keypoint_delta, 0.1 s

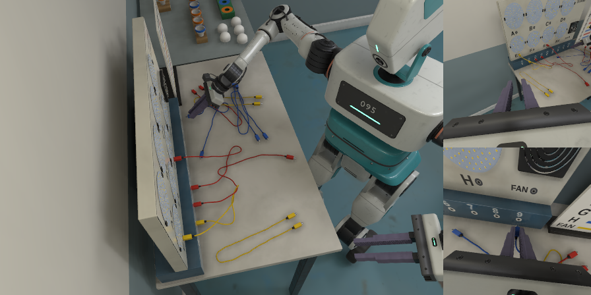R -205 1027 930, -70 70 -14, -19 0 98, 12. L 265 780 251, -85 50 14, 17 0 99, 24. Base. Camera 1087, -6 81 59, 100 8 0

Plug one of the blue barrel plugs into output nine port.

R496503499495498514500498491 L500500500 B500500500
